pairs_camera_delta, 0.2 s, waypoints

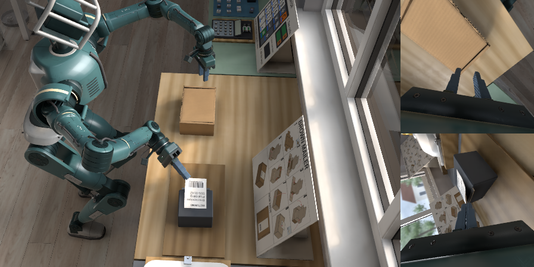R -50 151 1597, 64 77 -9, -31 36 88, 0. L 13 -244 1892, -2 65 76, -46 -68 57, 30. Base. Camera 1417, 2 -66 -75

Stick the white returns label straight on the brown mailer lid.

R: position x=+0 y=-19 z=-18 rotation rx=+0.1 ry=+0.0 rz=+0.1 grip=+1 | L: position x=+0 y=+0 z=+0 | base forward=+0 left=+0 turn_left=+0.0
